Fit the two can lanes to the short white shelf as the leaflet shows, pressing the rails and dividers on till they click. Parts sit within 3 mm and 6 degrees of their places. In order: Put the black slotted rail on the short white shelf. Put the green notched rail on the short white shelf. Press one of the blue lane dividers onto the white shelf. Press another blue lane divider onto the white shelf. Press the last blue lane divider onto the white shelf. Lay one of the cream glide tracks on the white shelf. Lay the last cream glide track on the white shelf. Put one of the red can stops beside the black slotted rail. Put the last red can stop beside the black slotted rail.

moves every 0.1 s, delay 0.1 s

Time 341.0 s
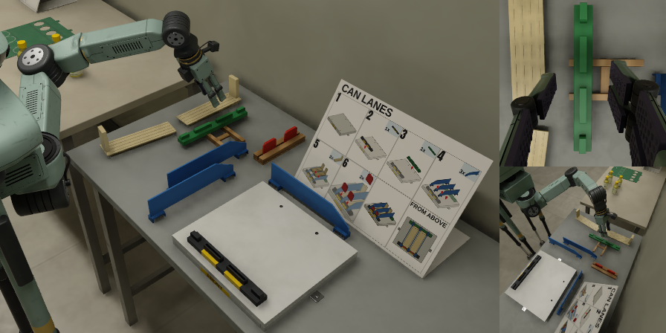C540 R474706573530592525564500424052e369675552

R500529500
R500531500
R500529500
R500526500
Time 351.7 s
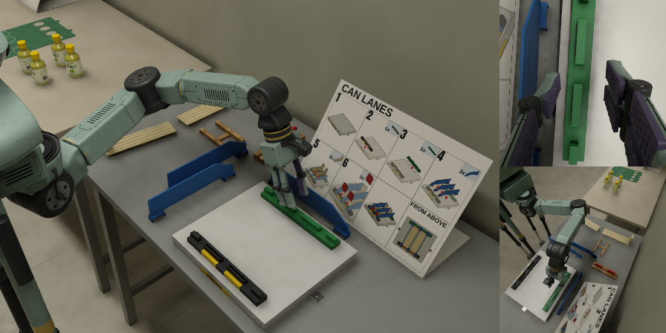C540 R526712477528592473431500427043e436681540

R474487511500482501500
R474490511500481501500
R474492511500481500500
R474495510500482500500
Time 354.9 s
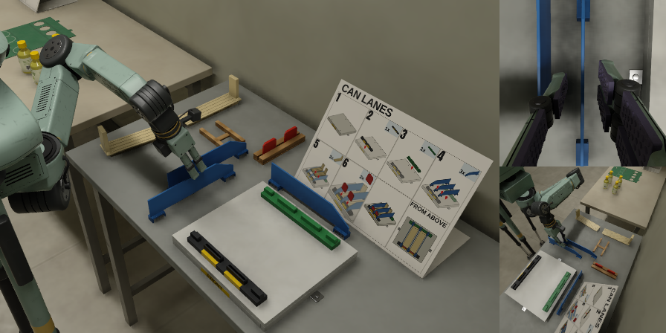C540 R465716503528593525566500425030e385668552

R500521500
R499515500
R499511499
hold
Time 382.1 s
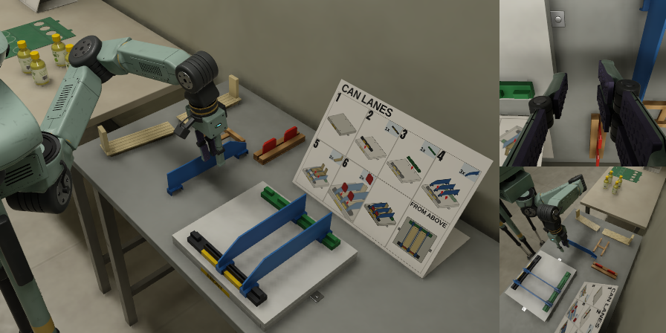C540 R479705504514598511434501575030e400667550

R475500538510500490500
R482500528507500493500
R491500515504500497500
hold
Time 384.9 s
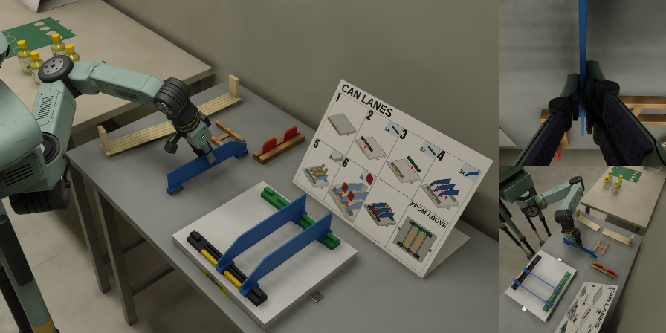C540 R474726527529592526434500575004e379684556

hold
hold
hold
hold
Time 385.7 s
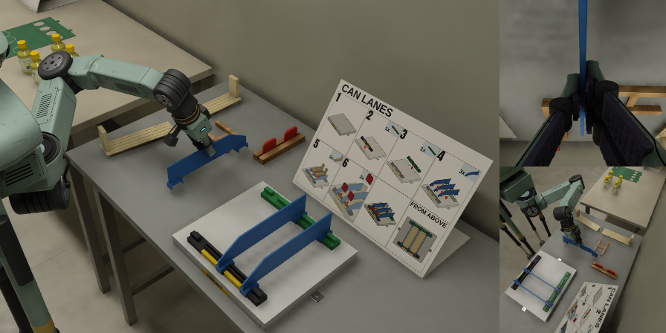C540 R474719527528592526432500573003e379681555

R505471489500483500500e523473493
R505480489500482500500
R505487489500481500500
R504490489501480500500
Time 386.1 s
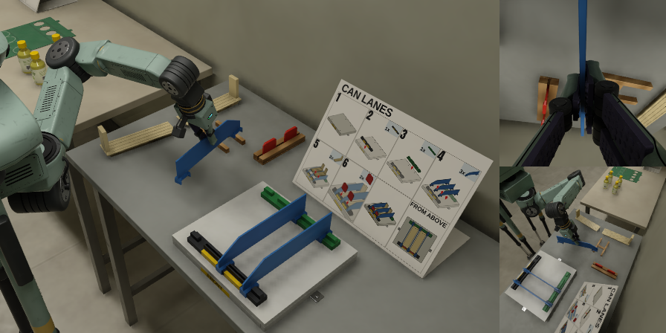C540 R476707523521592533415500553003e388669552

R504493489501481500500
R505495489500481500500
R505497489500481500500
R504498488500481499500
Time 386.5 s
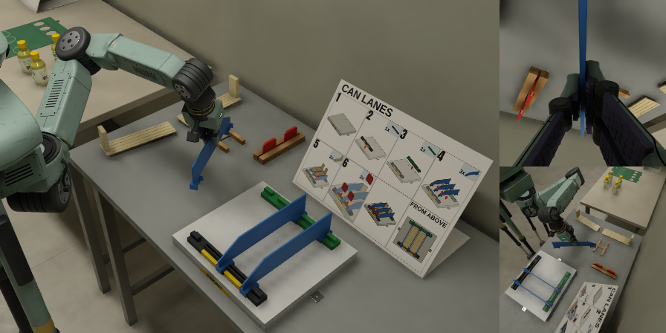C540 R478705518510592538404500527003e398660547

R504498488500481499500
R504499489500482500500
R505500489499482500500
R505500488500481500500
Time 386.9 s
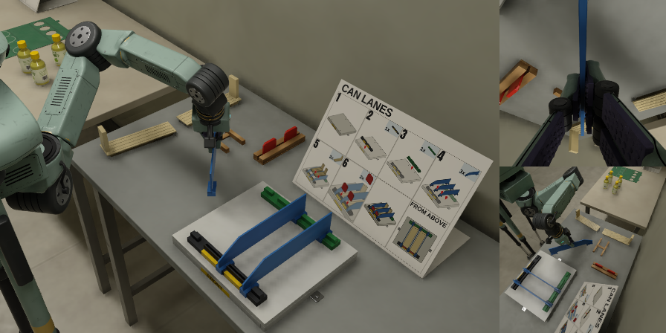C540 R480704513500592539400500499003e406654542

R504499488500481500500
R504499488500481500500e519496491
R505500489500481500500e522507496
R505500489500481500500e522510497
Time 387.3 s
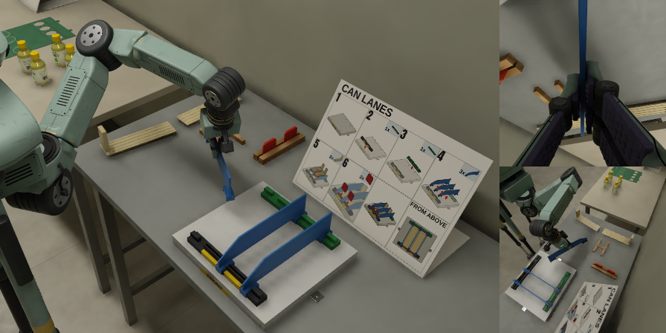C540 R482704508489592537404500471003e414651538

R504501488500482500500
R504500488500481500500
R504499488500481500500
R505500488500481499500
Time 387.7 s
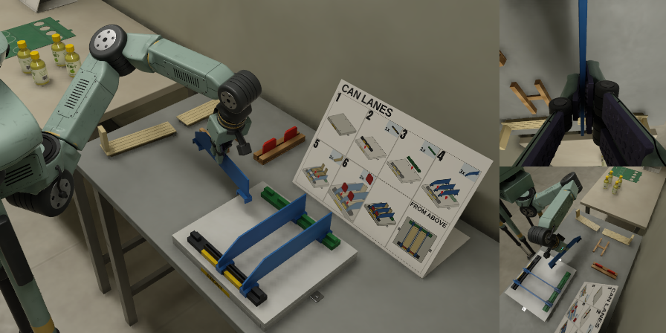C540 R484704503478592533417500445003e422653535

R505500488500481499500
R505500488500481500500
R505500488500482500500
R505500488500481500500
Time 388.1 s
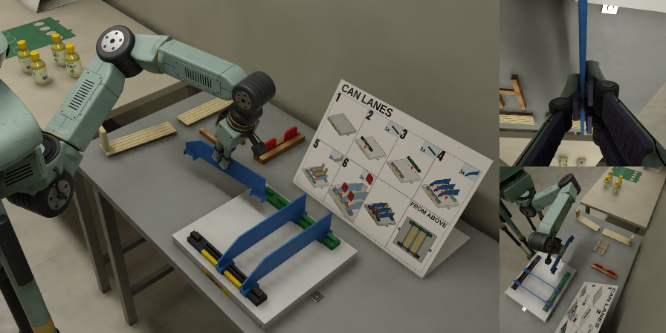C540 R486704498470592526435500424003e427651531

R504500488500481499500e511509499
R504500488499481499500e512513501
R505500488499481500500e509507499
R505500488500481500500
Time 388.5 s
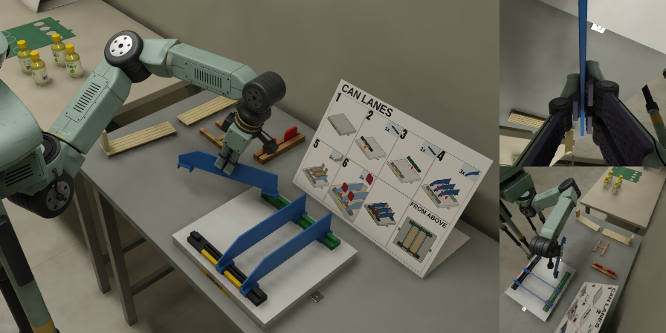C540 R488704492465592516459500409003e432654530

R505500488500482500500
R504500488500481500500
R505500488500481500500e507508500
R505499488500482500500e507512503
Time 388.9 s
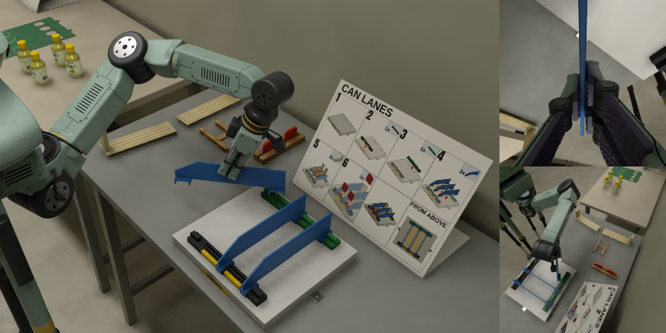C540 R490704487462592506487501401003e434654528

R505500488500481500500
R505500488500481500500
R505500488500481500500e501501500
R505500488500481499500e502509504
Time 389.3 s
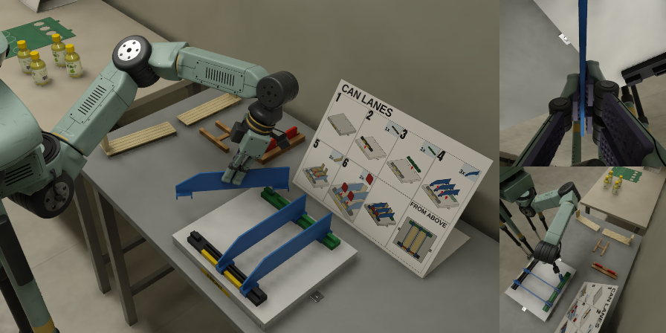C540 R492704482461592495515501401003e436656528

R505500488500481500500e501508504
R505501488499481500500e500503503
R505501488499481500500e501508505
R505501488500481500500e500510506
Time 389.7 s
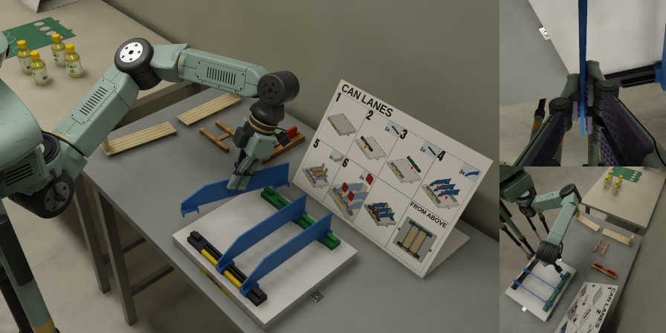C540 R494704477465592484542500409003e437658529

R506502489500481500500e499506504
R505503490500484500500e499506504
R503508493500489500500e501513507
R502512497500494500500e501513507
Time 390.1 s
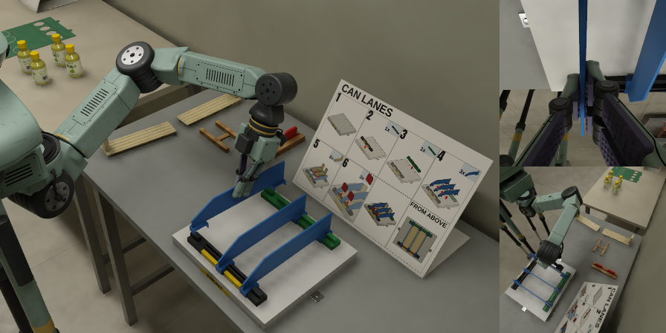C540 R496706472470592476563501423003e437662531

R500509499e500508504
hold
hold
hold
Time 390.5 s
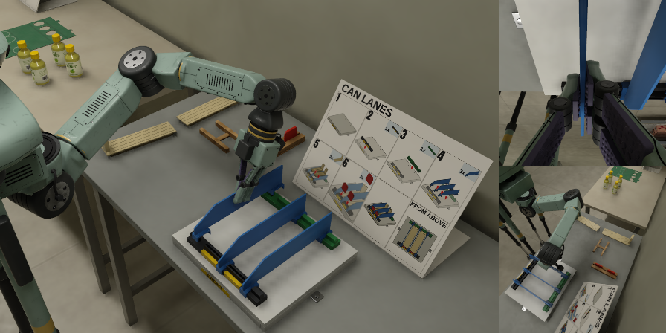C540 R496709471470592475566501425003e437665533

R501504500
R501508500500500499500
R501510499
R500509500
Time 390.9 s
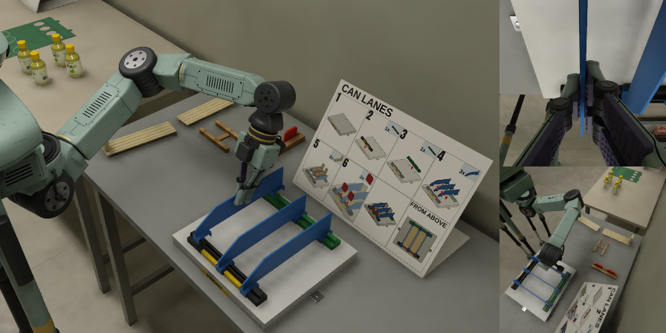C540 R496711471471592475566500425003e437666533

R500509500
R500509500
R500509500
R500508500
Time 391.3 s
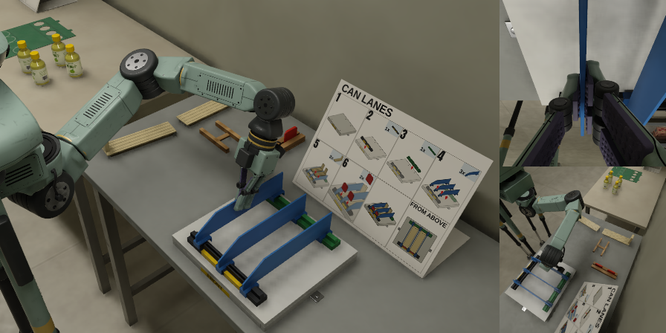C540 R496715471471592475566500425003e437668534

hold
hold
R500500500
hold
hold
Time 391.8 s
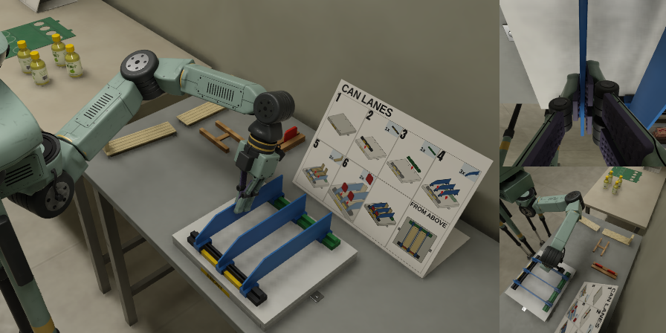C540 R496717471471592475566500425003e437669534

hold
R500503500
R500507500
R500508500
R501509500
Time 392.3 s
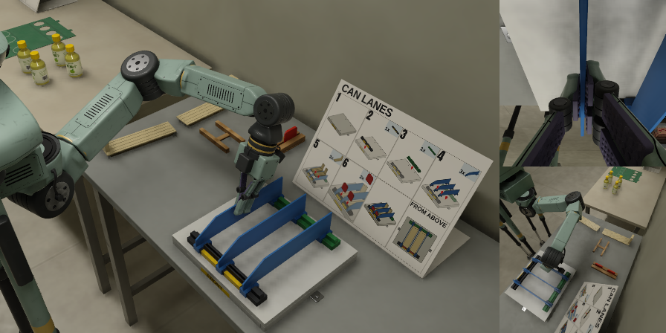C540 R496718471471592474566500425003e438669534

R501512500
R501515500
hold
hold
R501511500
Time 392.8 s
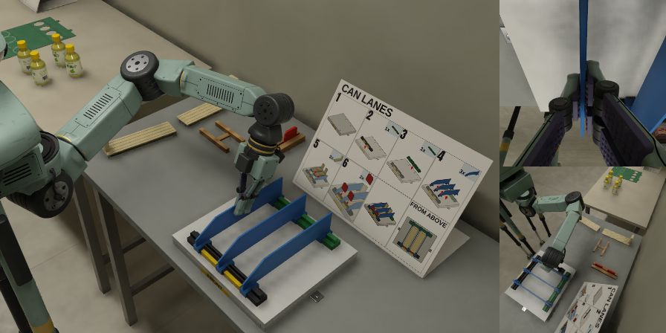C540 R496718471471592474566500425003e438670534

R501507500
R501503500
R501500500
R501499500
hold
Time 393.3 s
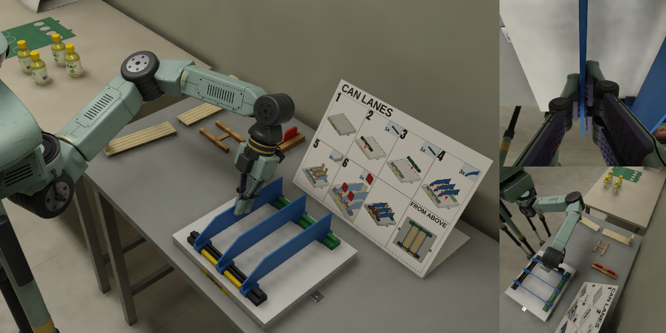C540 R496718471471592475566500425003e438670534

hold
hold
R501500500500500500512
hold
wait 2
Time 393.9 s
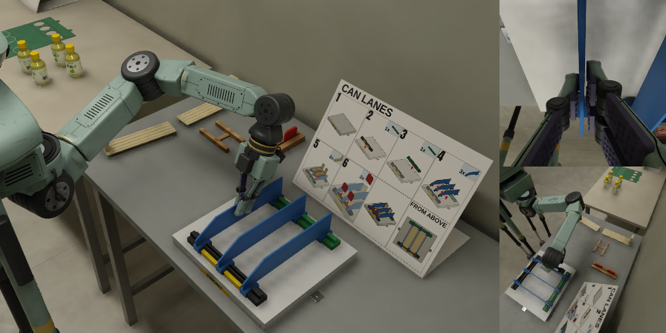C540 R497718471471592475566500425011e438669534

hold
hold
R500486500
R500472502
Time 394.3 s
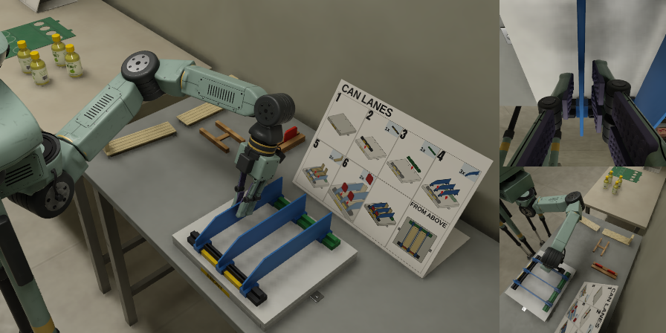C540 R497718471471592475566500425018e438669534

R499465515502500498500
R498468532504500496540
R497479545505500494500
R497488553505500494500
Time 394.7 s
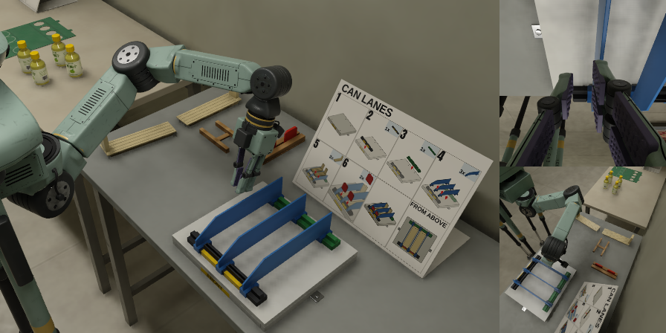C540 R496704480475594478566500425021e434663534

R497496556506500493500
R497499556507500493500
R497500555507500494500
R497500556507500494500
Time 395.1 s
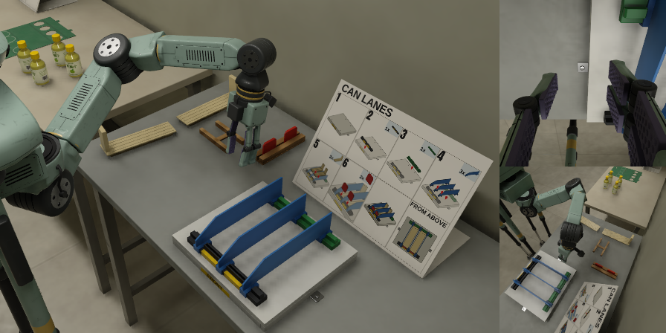C540 R495702504485598486566500425054e422661540

R497501556507500493500
R497500556507500493500
R497500557507500493500
R498500555506501493500
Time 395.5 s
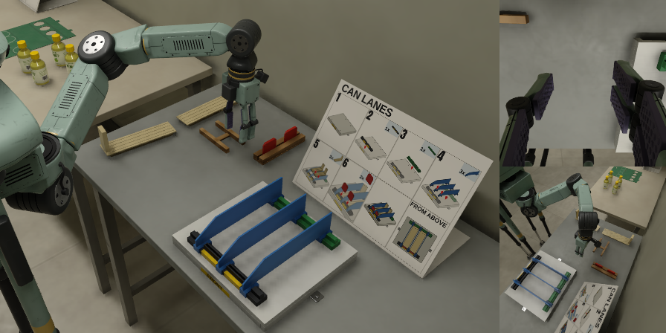C540 R494702529495600496566500425058e411661545

R497500556507500493500
R497500557507500493500
R497501557507500492500
R497501555507500493500
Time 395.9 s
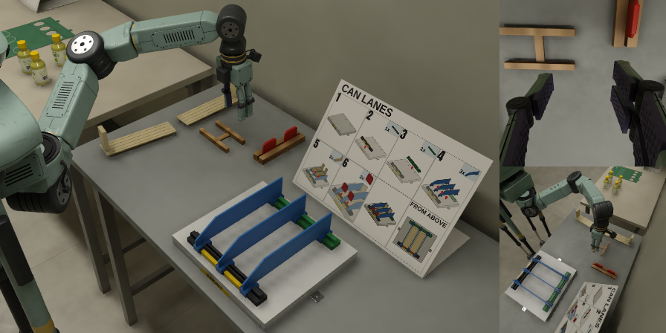C540 R493702553505600504566500425058e403663548

R497500555507500493500
R498500556507500492500
R498500556506500492500
R498500556506500493500
